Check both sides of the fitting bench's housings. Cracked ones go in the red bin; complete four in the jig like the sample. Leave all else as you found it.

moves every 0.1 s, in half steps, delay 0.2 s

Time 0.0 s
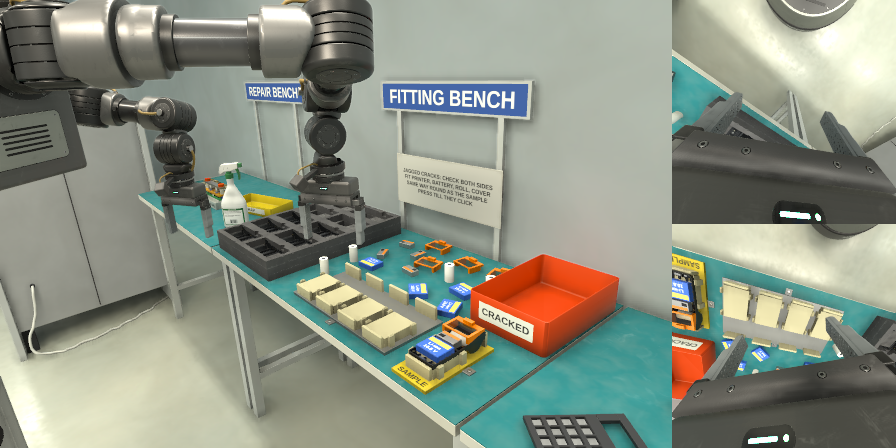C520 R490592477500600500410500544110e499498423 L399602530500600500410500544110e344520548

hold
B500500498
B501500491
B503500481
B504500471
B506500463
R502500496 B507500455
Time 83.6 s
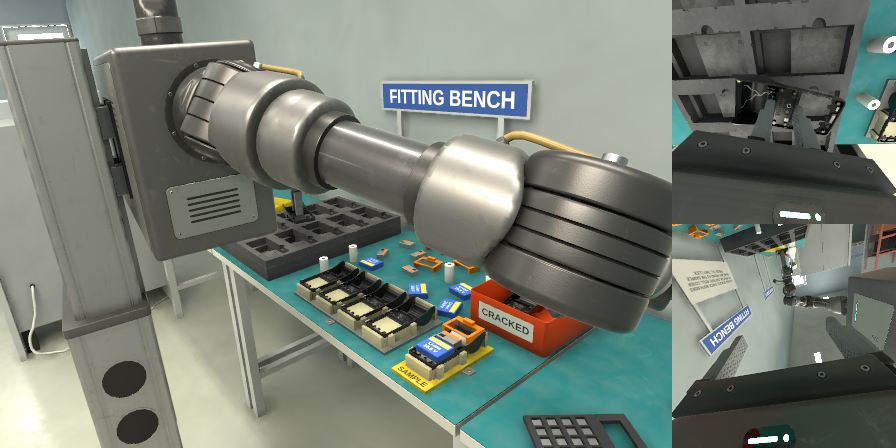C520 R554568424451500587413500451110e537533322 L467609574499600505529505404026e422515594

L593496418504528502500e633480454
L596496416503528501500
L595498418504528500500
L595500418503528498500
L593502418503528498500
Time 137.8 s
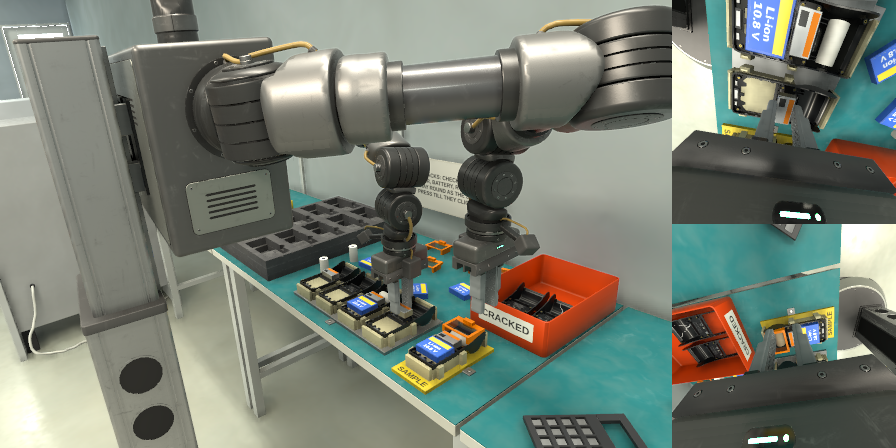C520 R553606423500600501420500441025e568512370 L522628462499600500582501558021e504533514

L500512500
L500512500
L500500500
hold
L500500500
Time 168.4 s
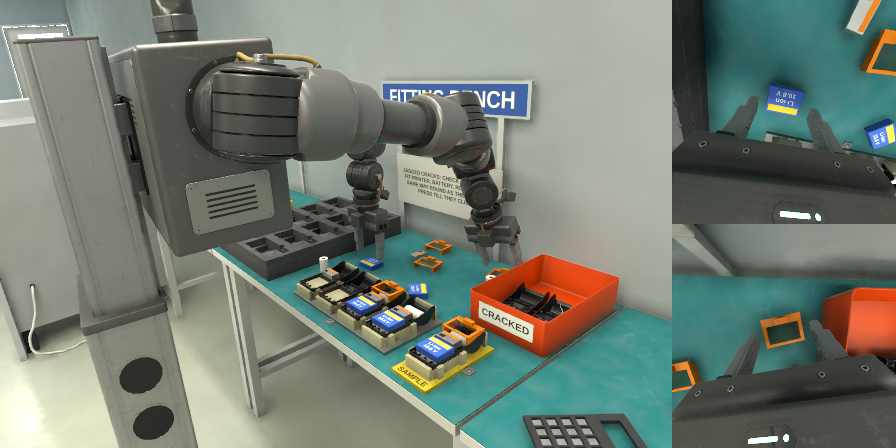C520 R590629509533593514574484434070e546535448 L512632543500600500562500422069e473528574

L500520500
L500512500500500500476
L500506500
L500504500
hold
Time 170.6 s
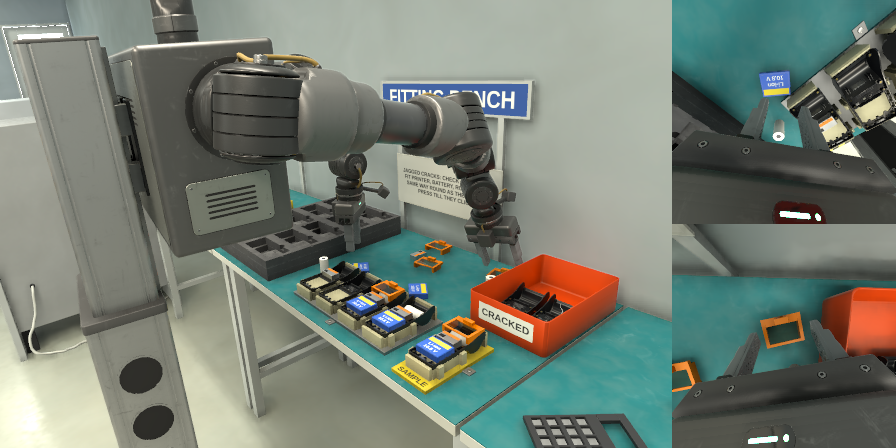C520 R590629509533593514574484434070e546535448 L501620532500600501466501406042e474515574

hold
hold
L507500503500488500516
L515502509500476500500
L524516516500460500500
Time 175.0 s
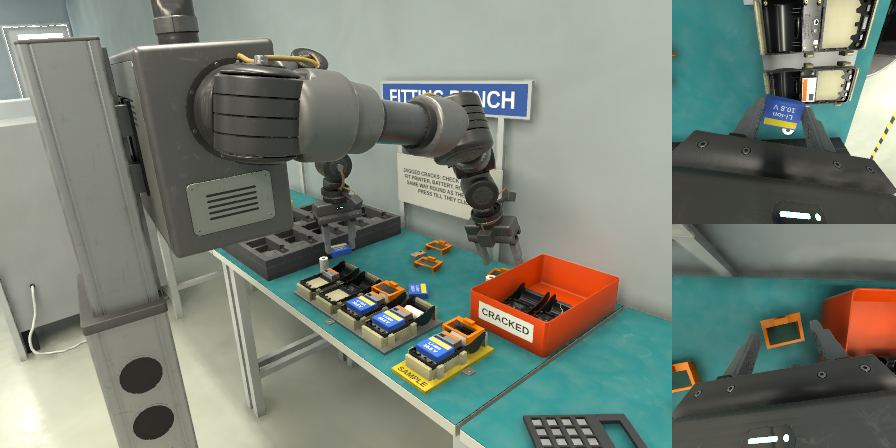C520 R590629509533593514574484434070e547535448 L491618521500600500402500479052e479512569

L469504472500572500500
L469504472500574500500
L469506472500574500500
L468510470500574500500e524514474
L469514472501572502500
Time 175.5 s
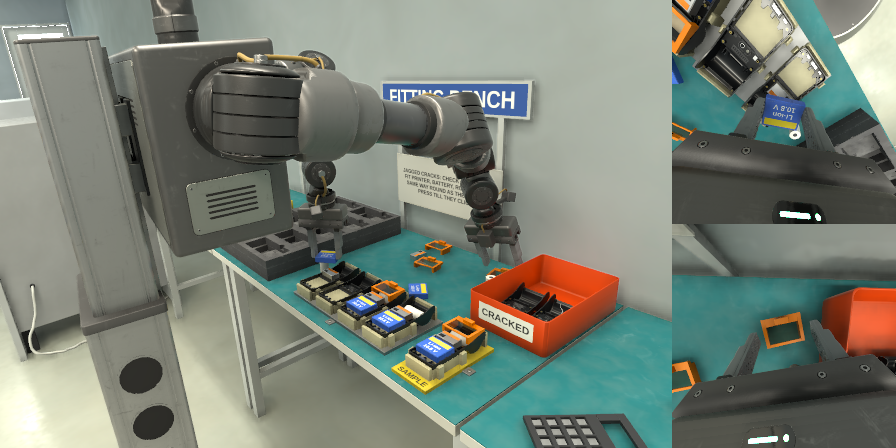C520 R590629509533593514574484434070e546535448 L482619513500600500411500545052e484515564

L474520476501564502500
L482526483500544500500e503548493
L490530492500522500500e491556505
L496524498e489544509
L500514500e495520503
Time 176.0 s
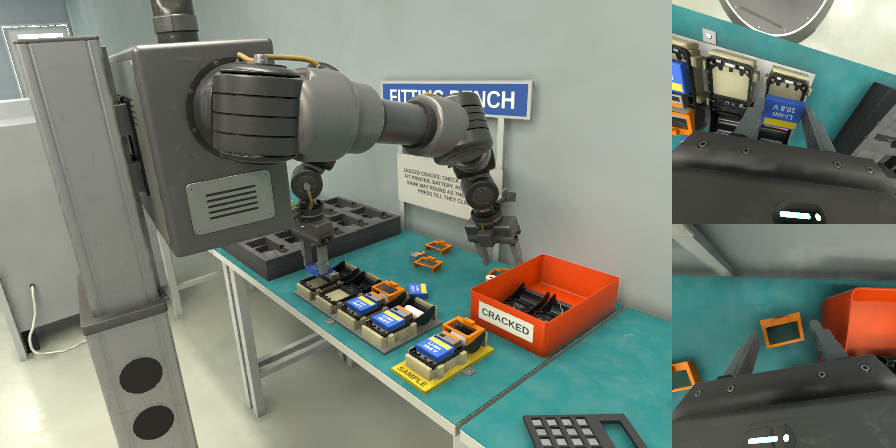C520 R590629509533593514574484434070e546535448 L477625508500600500441500581052e486525560

hold
hold
hold
hold
L497500499
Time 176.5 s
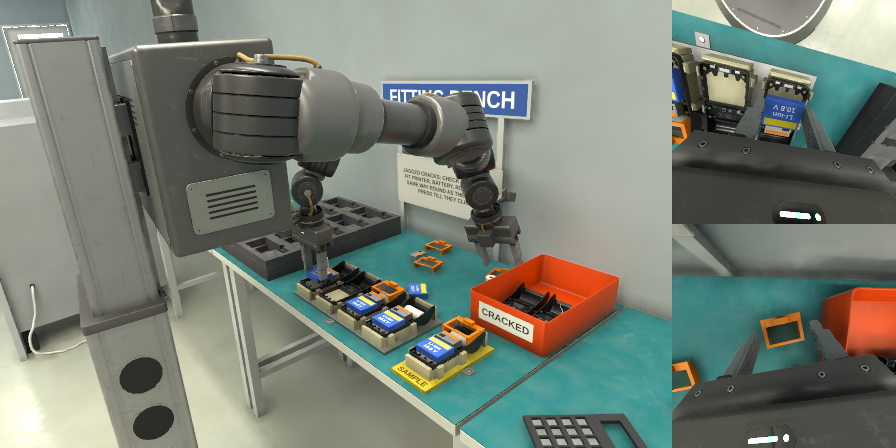C520 R590629509533593514574484434070e546535448 L477626508500600500442500581052e486527560

L496504498499502498500
L496508498
L499510498500500500500
L499510498
L499510498
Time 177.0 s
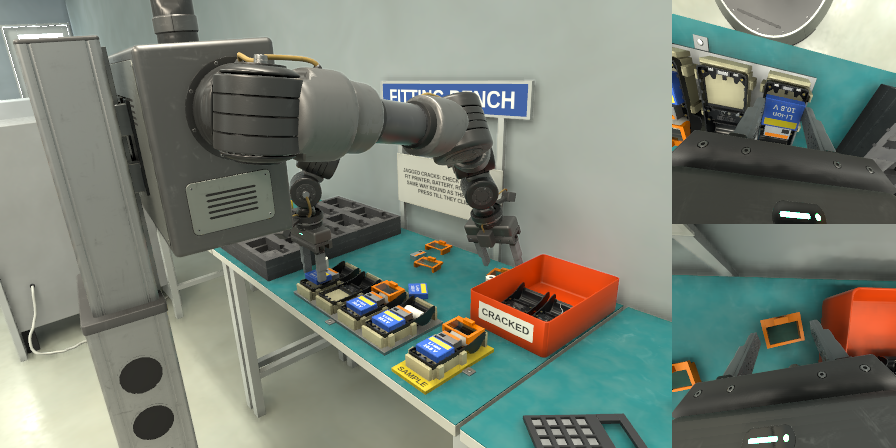C520 R590629509533593514574484434070e546535448 L476628508500600500442500582052e485529561

L499510498
L500512500
L500514500
L500514500
L500518500
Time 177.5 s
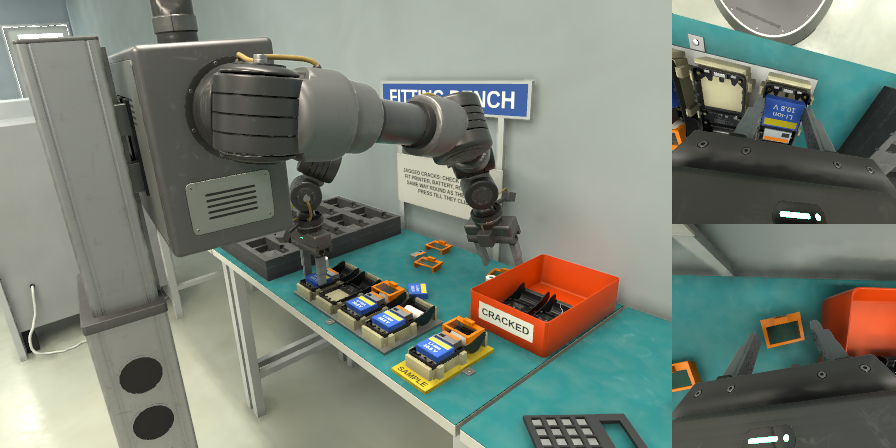C520 R590629509533593514574484434070e546535448 L476630508500600500442500581052e485531561

L500522500
L500522500
L501500502
L500500500
hold
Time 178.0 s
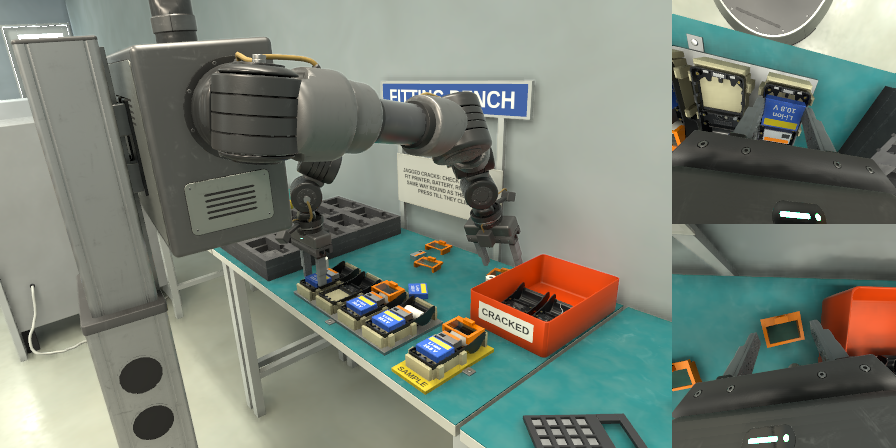C520 R589629509533593514574484434070e546536448 L476630508500600501442500582052e485531561

hold
hold
hold
hold
R499516498 L500500500500500500510
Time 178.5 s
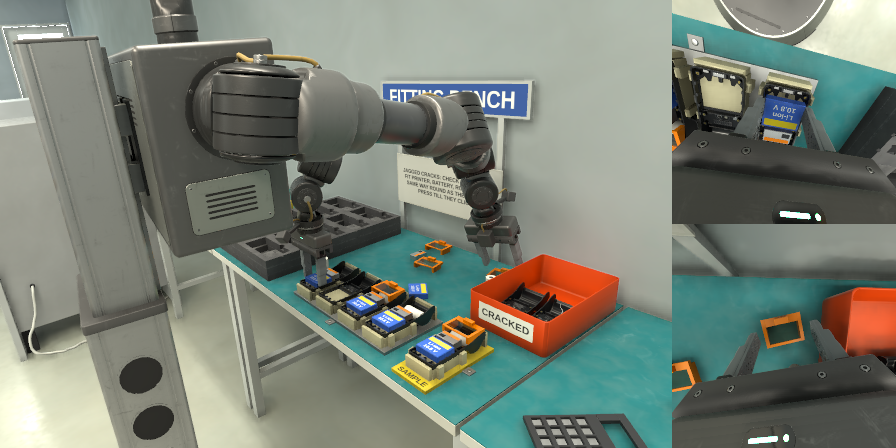C520 R590629509533593514574484434070e546535448 L476630508500600500442500581052e485531561

R499530498 L500500500500500500507
R500538500
R500534500
R498524501
R500514500
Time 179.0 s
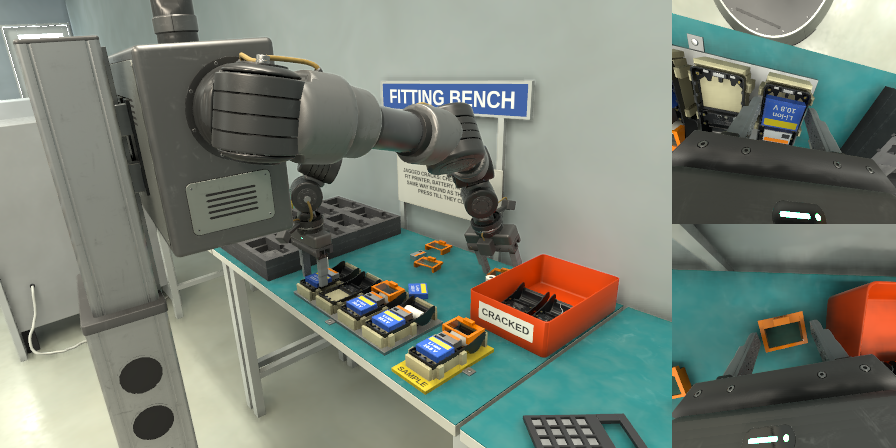C520 R590636509532594514574484434070e543541450 L476630508500600500442500581059e485531561

R500506500
R498506501
R493506504502500503500
R489502509507500507500
R482500513509500511500
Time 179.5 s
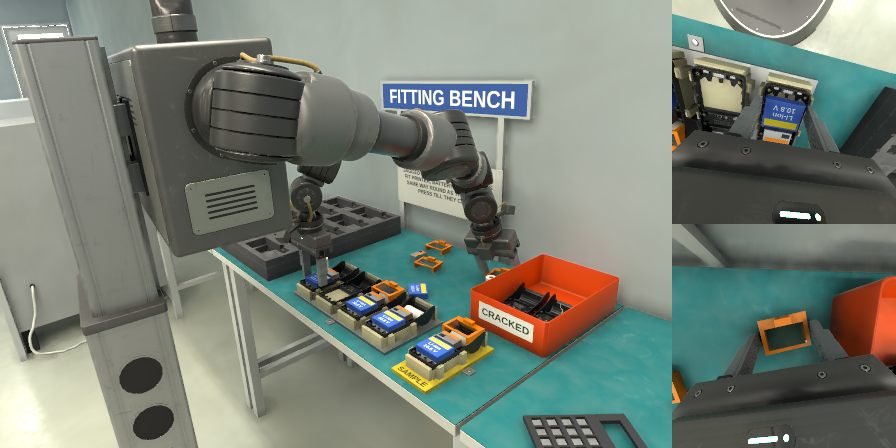C520 R590637509532594515574486434069e542542450 L476630508500600500442500581059e485531561

R485496514509500511500
R485492514509500511500
R486492511511500510500
R493496507507500507500
R498498501
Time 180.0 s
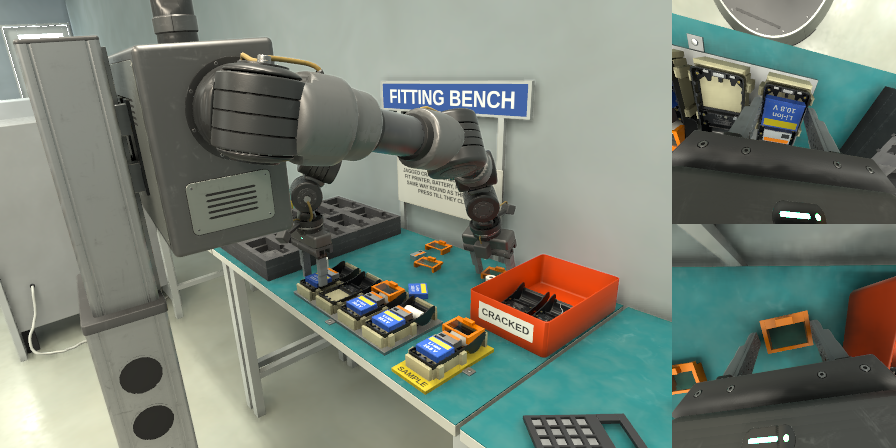C520 R585636512523595523575498433070e546541447 L476630508500600500442500581059e485531561

hold
R500498500500500500480
hold
R500500500
hold
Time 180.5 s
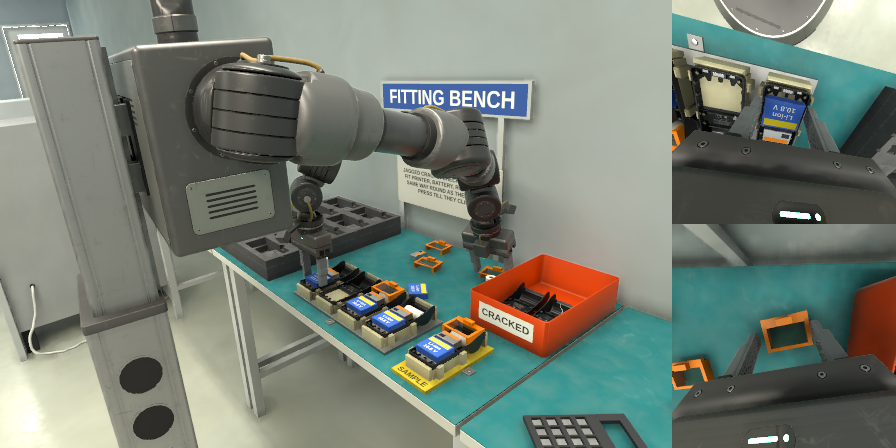C520 R585636513521595524574500433062e546541447 L476630508500600500442500581059e485531561

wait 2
R500484500 L500482500
R496466498 L507466503500496500500
R485440488500502500500 L536466520500478500500
R468428470500504500500 L563478539500458500500
R445434452498508501500 L583488552500446500500
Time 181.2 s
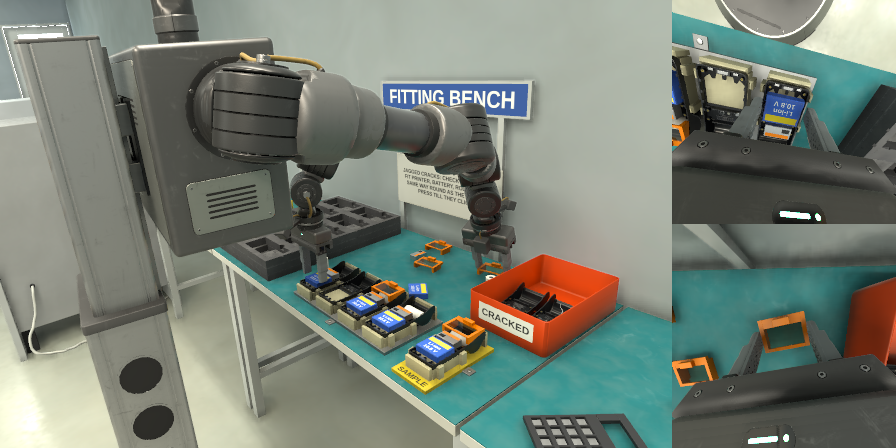C520 R584632512521595524574500433061e551536443 L477626508500600500440500580059e485526562

R420458434498510504500 L587498555500444500500
R409474424498510504500e535474441 L588504556499442498500e482486520
R407482421498510504500e524482455 L588506556499442498500
R403490418497510502500 L591506557500442500500
R402496420497512502500 L591508557500442500500
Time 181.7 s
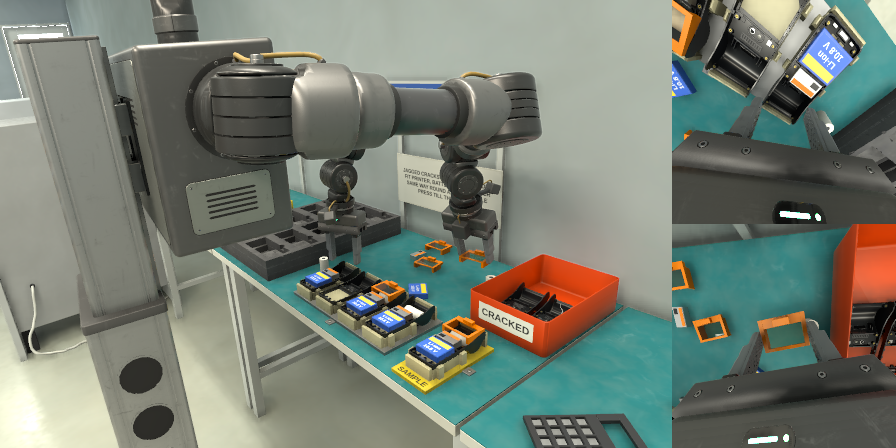C520 R567618498522595522569500428061e562526427 L499624522500600500409500541059e479521569

R403500421498512504500 L591510557502442499500
R405504422498512504500e497492507 L588512556502442499500
R408512423497510502500e493486523 L590512555502442499500
R417518429497510502500e485486537 L590512555501442497500
R442526451e488494533 L586512553501444497500
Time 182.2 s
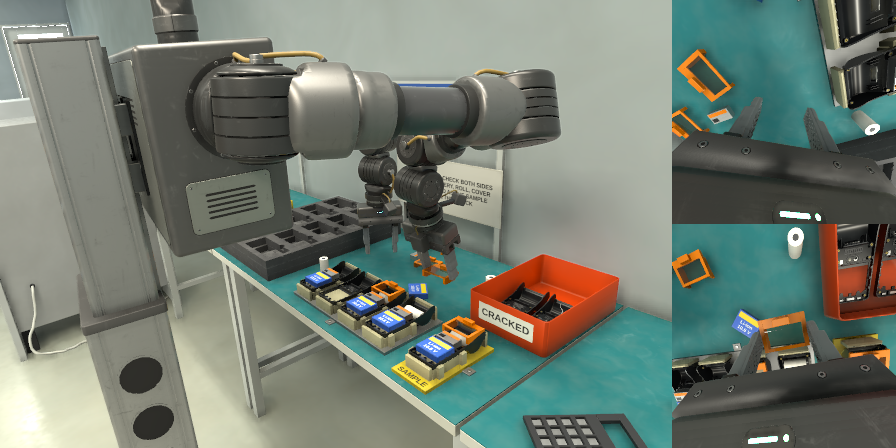C520 R541618477523596519562501421061e563525425 L524627537499600500401499488059e482524565

R467526473497504502500e489506523 L579512548500450500500
R487520489e495512510 L562510537500462500500
R497514495e497512502 L540508523502474499500
Re500504500 L520504514502486499500
R498500501 L509500506502494499500
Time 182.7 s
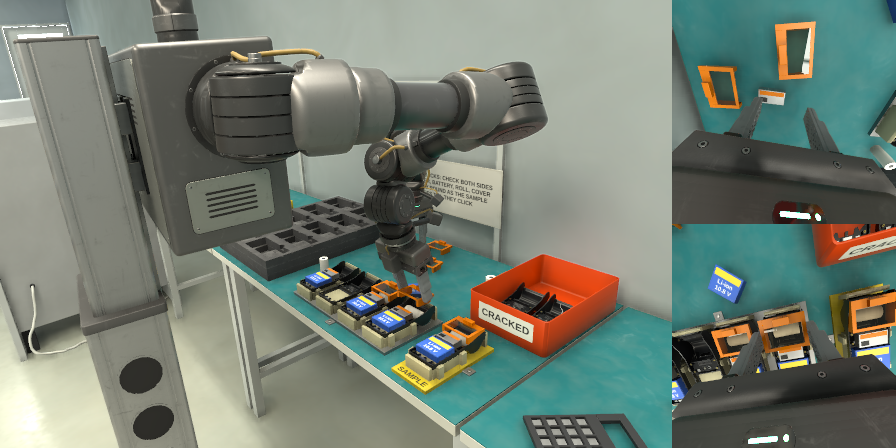C520 R531623468522596516558500419061e560526430 L543629549500600499415499447059e490530554

hold
L502502499
hold
hold
hold
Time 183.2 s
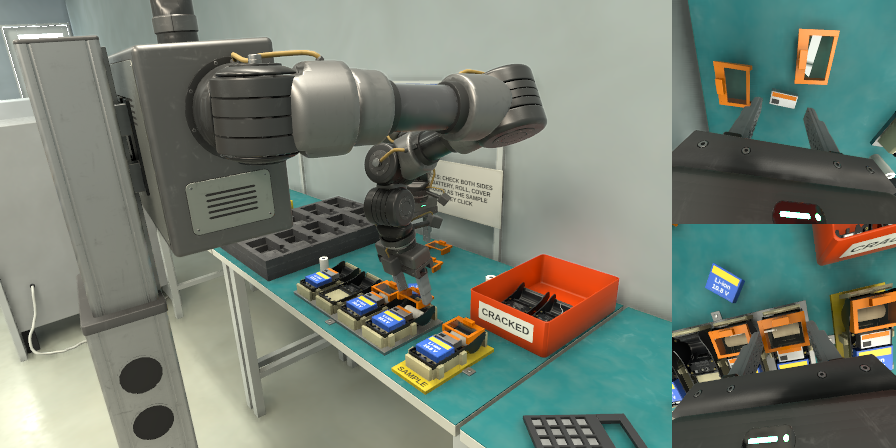C520 R531623468522596516558500419061e560526430 L545630550500600500418500443059e491531552

R500504500
R500508500
R500510500
R500510500
R500510500
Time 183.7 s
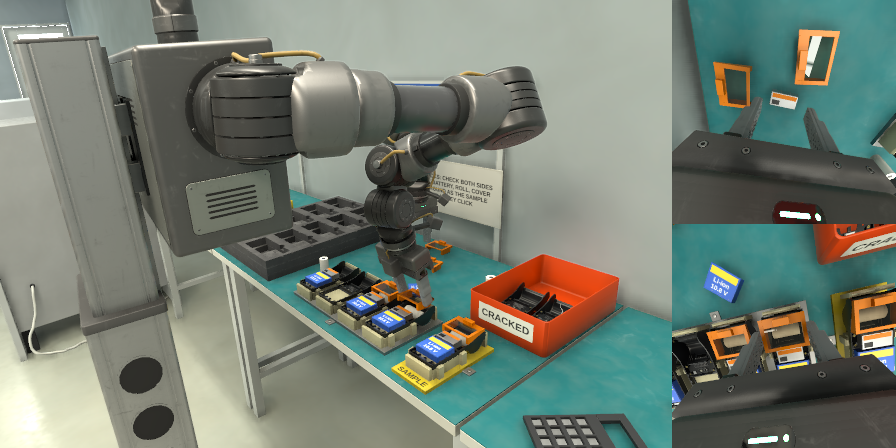C520 R531625468522596516558500419061e560527430 L545630550500600500417500444059e491531552

R500510500
R500510500
R500510500
R500510500
R499512498
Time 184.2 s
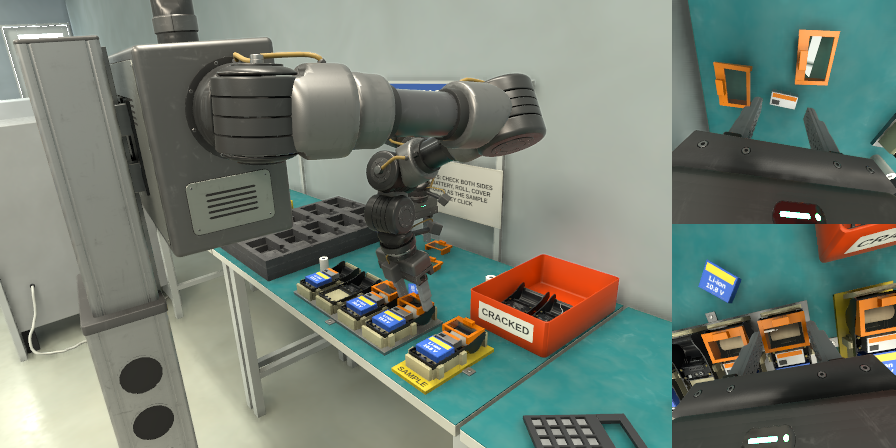C520 R531628468522596516558500419061e560529430 L545630550500600500417500444059e491531552

R500512500
R500516500
R500520500
R500524500
R500526500
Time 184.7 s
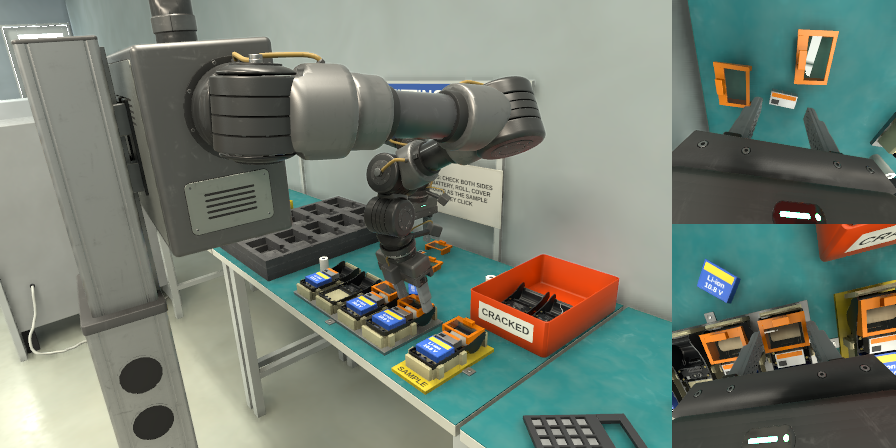C520 R531628468523596516558500419061e560530429 L545630550500600500417500444059e491531552

R503502501500500500500
R500500500499500503500
hold
hold
hold
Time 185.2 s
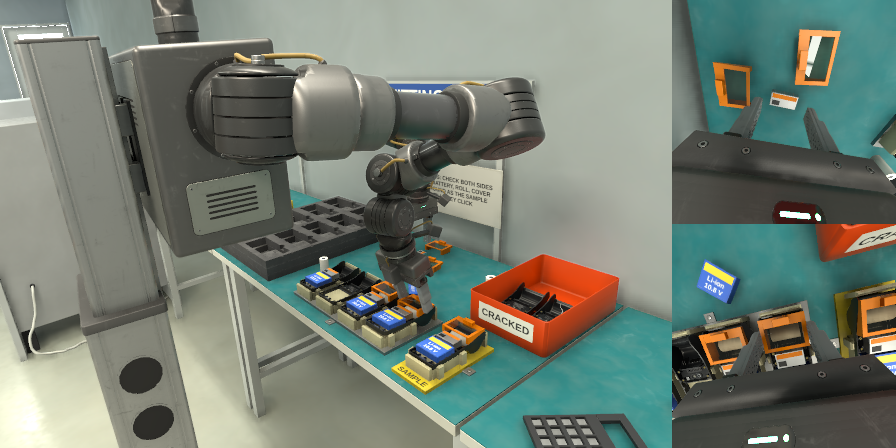C520 R531628468523596516558500418061e560530430 L545630550500600500417500444059e491531552

hold
R500502500501500502510 L500514500
R500502500501500502508 L497526499
L497532499
L500530500
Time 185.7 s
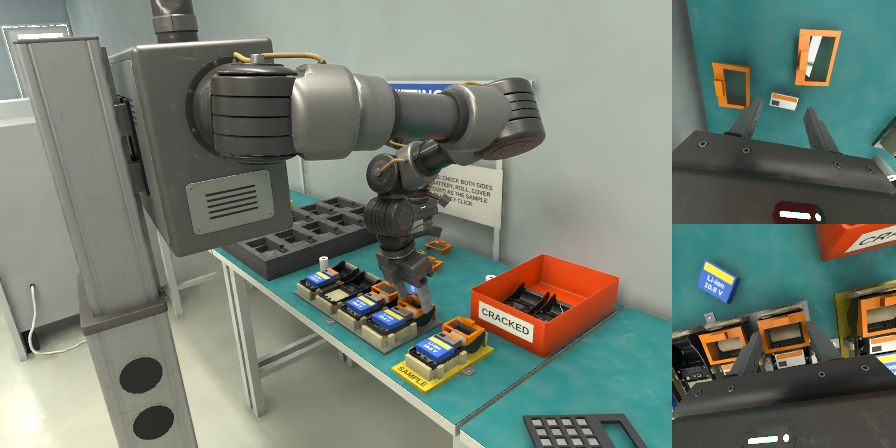C520 R531628468523596517558500419061e560530429 L545632550500600500417500444059e491533551

L500522500
L500512500500500500474
R497498499 L500504500
L499504498
hold
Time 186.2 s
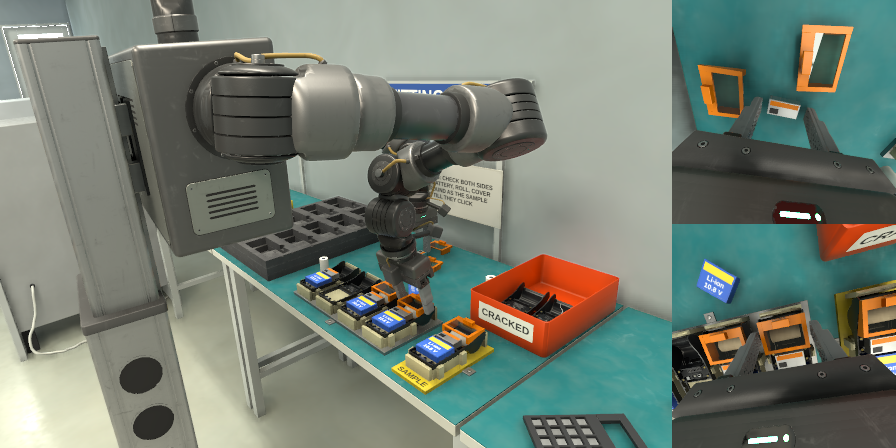C520 R531628468522596517558501419069e560530429 L545637550500600500417500444047e492537549

hold
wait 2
R500488500 L499486498500500500490
R500472500 L493470493500494500500
R500450500 L476458472500476500500
R500436500 L455456450500456500500
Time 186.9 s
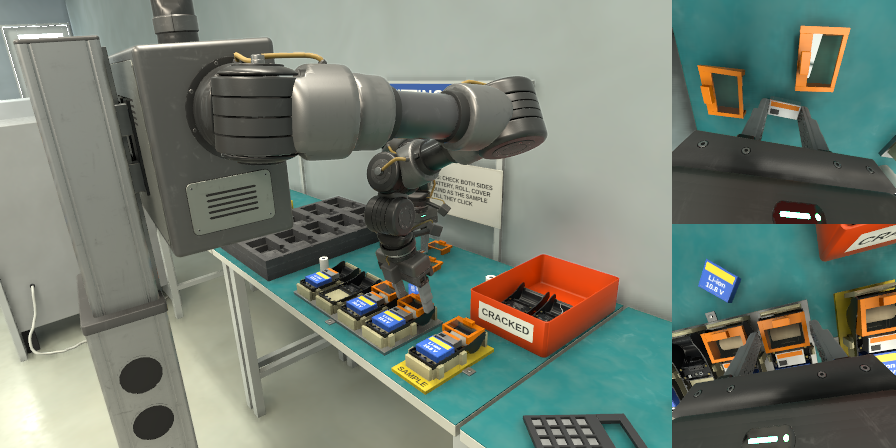C520 R531626468522596517558501419069e560528429 L545635550500600500418500442041e491534551

R500444500 L441460435500446500500
R500462500 L438468430500440500500
R500478500 L436476426498438501500
R500488500 L436482426498438501500e489496513
R500496500 L436484426498438501500e499482505
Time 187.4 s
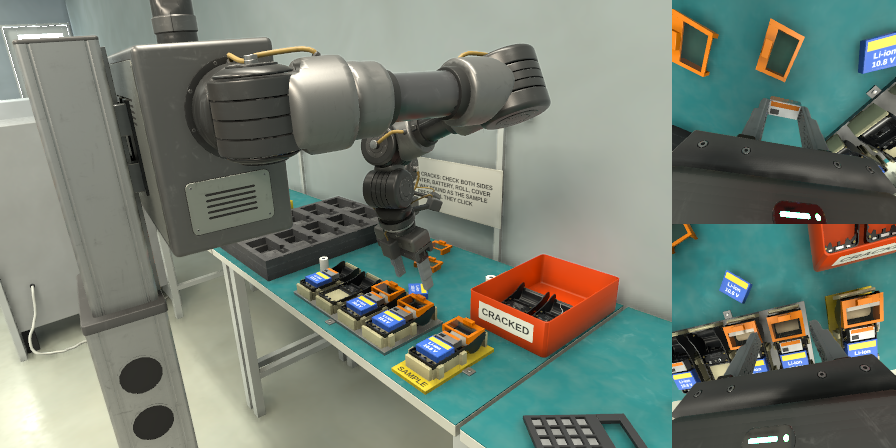C520 R531614468522596517558501419069e561518430 L530625533501600500454501411040e483532563

L434486426498436501500e509480495
L434488426498436501500e513480490
L435490425499436503500e517488482
L435494427499436503500e526484470
L437496428500438500500e529488463
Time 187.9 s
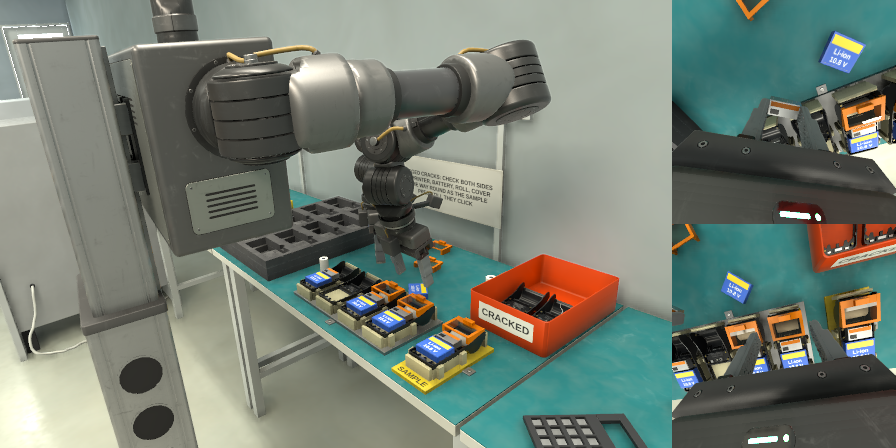C520 R531613468522596517558501419069e561517430 L513621514501600500510500400040e485528562

L437502428500438500500e532492460
L441510435498444501500e528508457
L462520457499462503500
L483528480501482502500
L493524493500492500500
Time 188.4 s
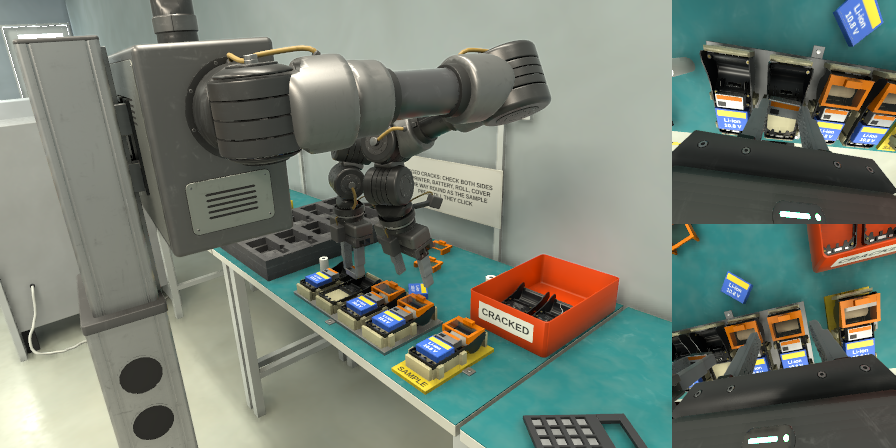C520 R531613468522596517558501419069e561517430 L499623498500600500555500417040e492528552

L499514498
hold
hold
hold
L499502503
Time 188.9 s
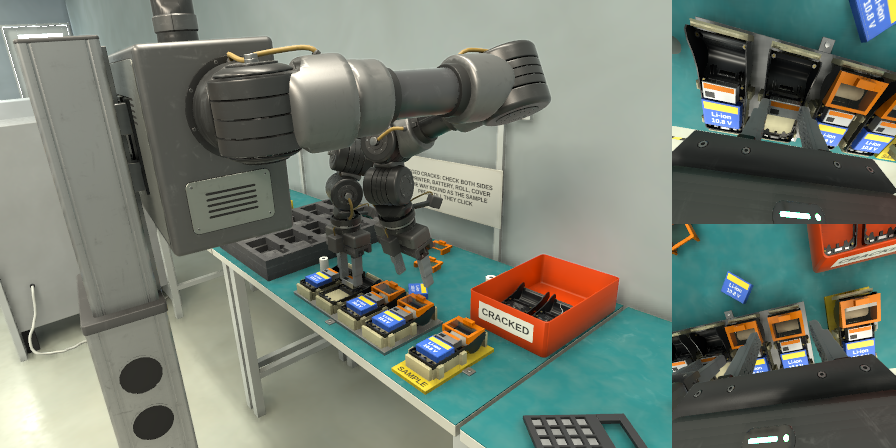C520 R531613468522596517558501419069e561517430 L498627497500600500558500419040e492531551

L499506503
L498508501
L498508501
L500506500
L500506500
L500508500
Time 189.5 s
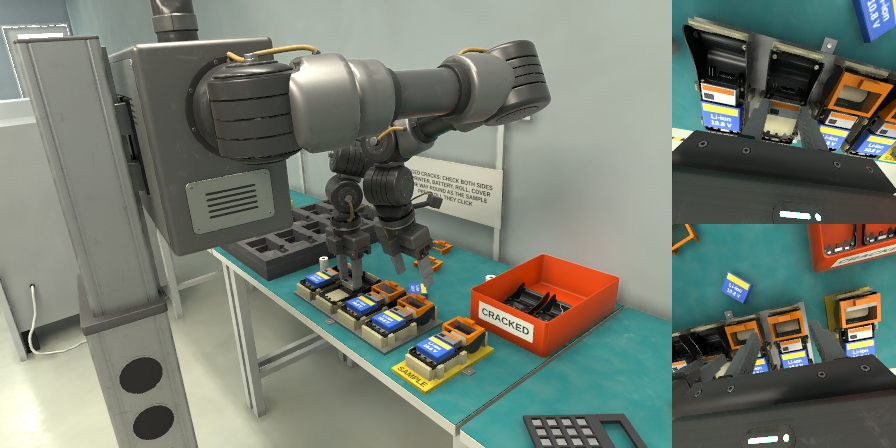C520 R531613468522596517558501419069e561517430 L497628497500600500558500419040e491533551

L500508500
L500500500
hold
hold
hold
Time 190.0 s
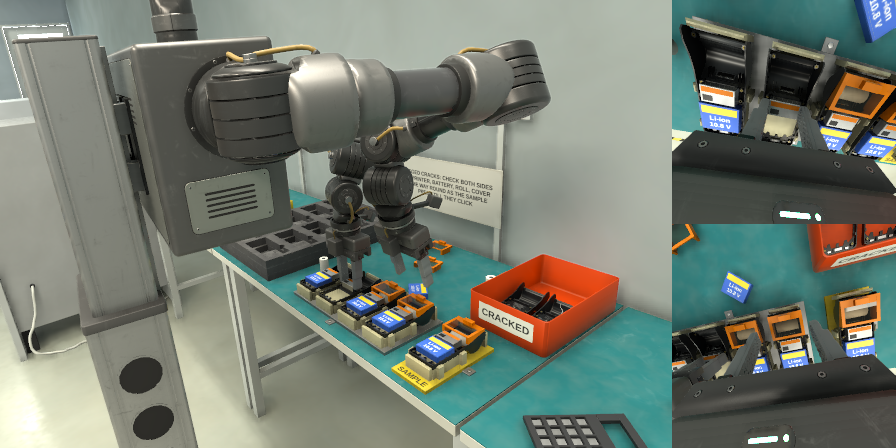C520 R531613468522596517558501419069e561517430 L497629497500600500558500419040e491533551

hold
hold
L500500500500500500510
L500500500500500500508
hold
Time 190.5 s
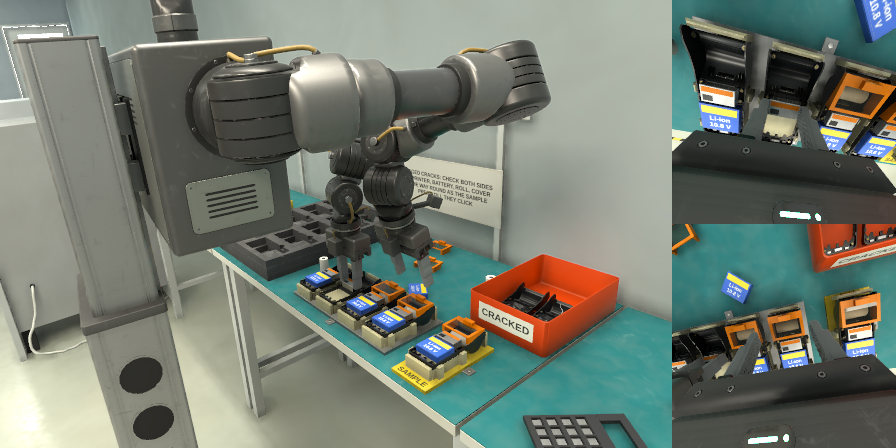C520 R531613468522596517558501419069e561517430 L498629497500600500558500419040e491533551

hold
L500496500
L500488500
L500482500
L500486500
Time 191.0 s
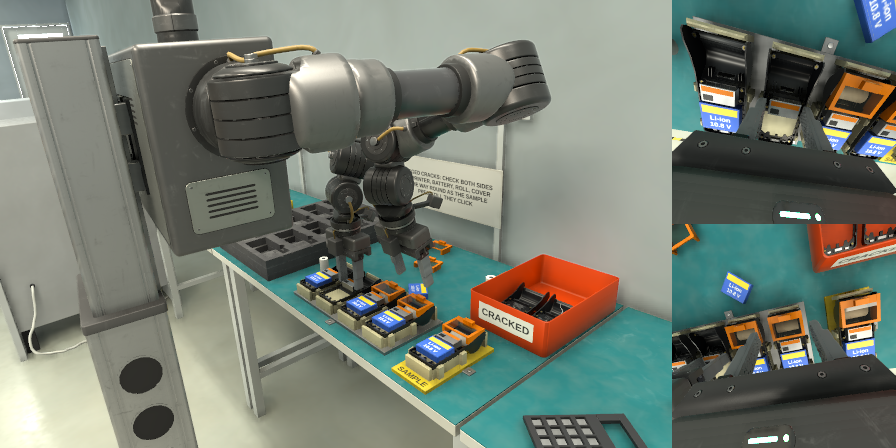C520 R531613468522596517558501419069e561517430 L498628497500600500558500419048e491532551

L502492499
L502498499499500503500
L500500500
hold
L498500501500500500471
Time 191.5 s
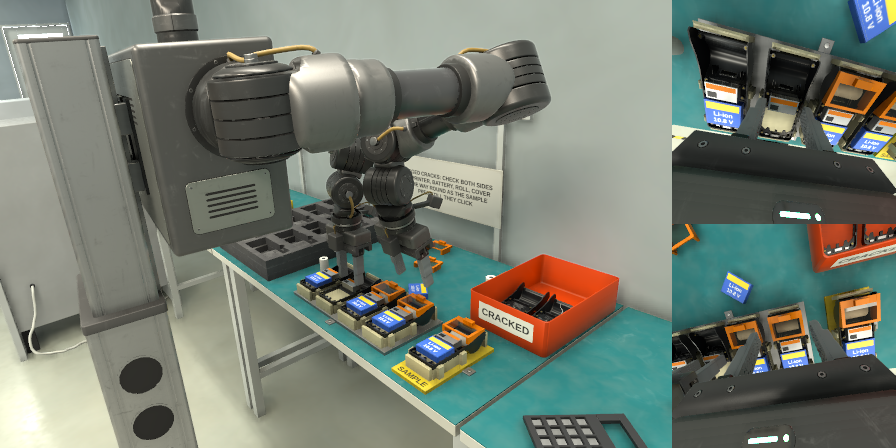C520 R531613468522596517558501419069e561517430 L498626497499600500558500419048e492531551

hold
hold
hold
hold
hold
hold
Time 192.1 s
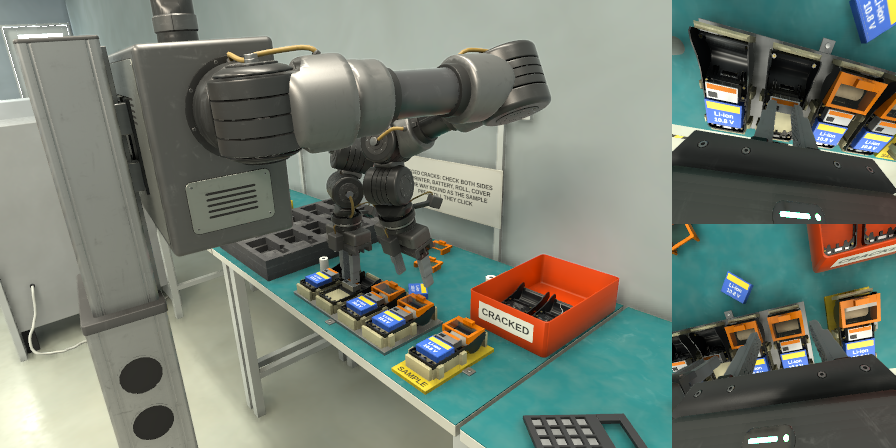C520 R531613468522596517558501419069e561517430 L498626497499600500558500419019e491531551

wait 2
L502504499
L500510500502500499500
L499510498
L500506500
L500504500
hold
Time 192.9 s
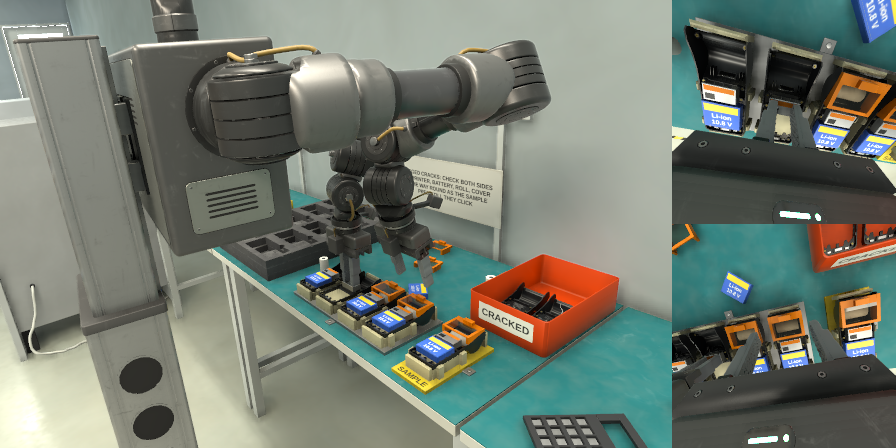C520 R531613468522596517558501419069e561517430 L498628497500600500558501419020e492532551

L500506500
hold
L500508500
L500510500
L500512500
hold
L500514500
L500516500
L498518501
L500518500
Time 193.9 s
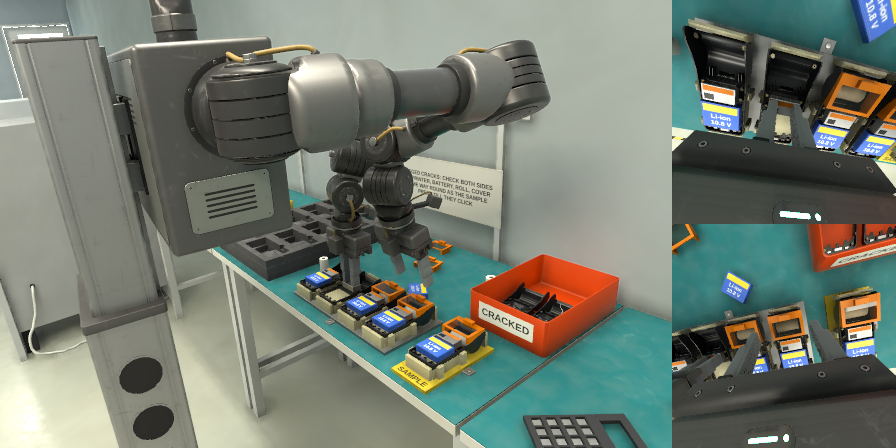C520 R530613468522596517558501419069e561517430 L498628497500600501558501419019e492532550

hold
L500520500
L500522500
L500522500500500500500
L500524500
hold
L500526500
L500528500
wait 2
R508496490496500505500 L500510500
R513488476491500512500 L499492503500496500500
R523476453483500522500 L498476513504480495500
